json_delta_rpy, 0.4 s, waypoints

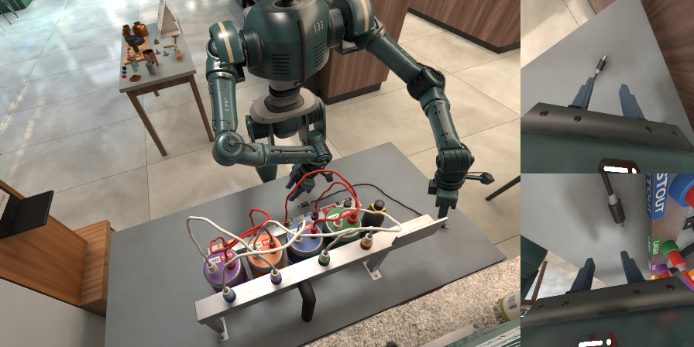R 332 -117 62, -9 -47 -88, 98 -18 0, 47. L 601 287 117, 18 18 -97, 73 -69 0, 46. Base. Camera 869 -318 868, -63 11 -76, 30 95 -10

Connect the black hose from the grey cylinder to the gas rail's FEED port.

{"right": {"position": {"x": 38.3, "y": 45.8, "z": -11.4}, "rotation": {"roll": -9.1, "pitch": 2.1, "yaw": 12.2}}, "left": {"position": {"x": 13.4, "y": 42.5, "z": -67.0}, "rotation": {"roll": 11.1, "pitch": -10.4, "yaw": -16.1}, "grip": 0.44}}
